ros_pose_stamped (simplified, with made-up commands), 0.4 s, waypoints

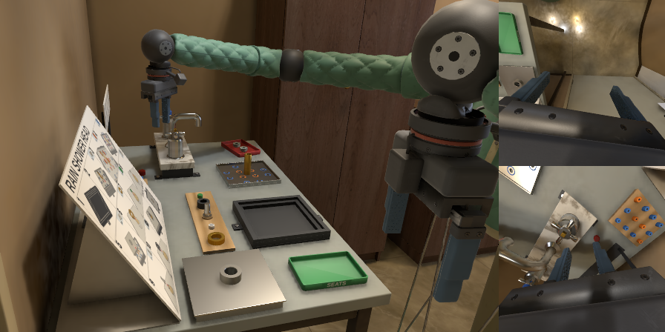R 922 -321 164, 0 0 -100, 47 88 0, 40. L 560 469 252, 0 0 -100, 0 100 0, 110. Base. Camera 785 811 493, -10 -92 -38, -99 9 5
right_pose: {position: {x: 0.9217, y: -0.3205, z: 0.1638}, orientation: {x: -0.244, y: -0.970, z: 0.002, w: 0.001}}
right_gripper: {position: 0.0399}
left_pose: {position: {x: 0.5600, y: 0.4693, z: 0.2525}, orientation: {x: 0.000, y: -1.000, z: -0.001, w: 0.001}}
left_gripper: {position: 0.1100}
base: {forward: 0.0000, left: 0.0000, turn_left: 0.000}

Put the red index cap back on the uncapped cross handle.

right_pose: {position: {x: 0.9771, y: -0.3077, z: 0.1111}, orientation: {x: -0.193, y: -0.981, z: 0.002, w: 0.001}}
left_pose: {position: {x: 0.5604, y: 0.4696, z: 0.2516}, orientation: {x: 0.000, y: -1.000, z: -0.001, w: 0.001}}
base: {forward: 0.0000, left: 0.0000, turn_left: -0.001}
